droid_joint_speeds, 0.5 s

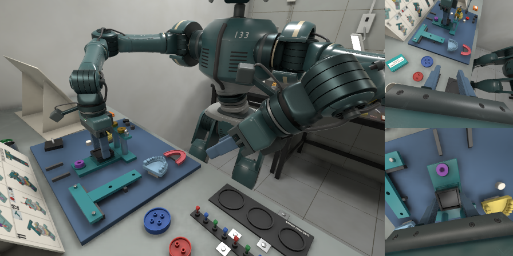R joints 92 34 -105 85 -87 76 -122, 518 -172 908, 0 0 -100, -13 -99 0, 51. L joints 87 64 -86 99 128 -68 118, 461 197 1041, 0 -71 -71, -100 0 0, 41. Torso joints 410. Base. Camera 759 342 1249, -72 -52 -46, -60 80 3

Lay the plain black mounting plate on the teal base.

[-0.03, 0.00, -0.01, -0.02, -0.02, -0.03, -0.02, 0.62, 0.00, 0.00, 0.00, 0.00, 0.00, 0.00, 0.00, 0.63, 0.000, 0.000, 0.000, 0.000]
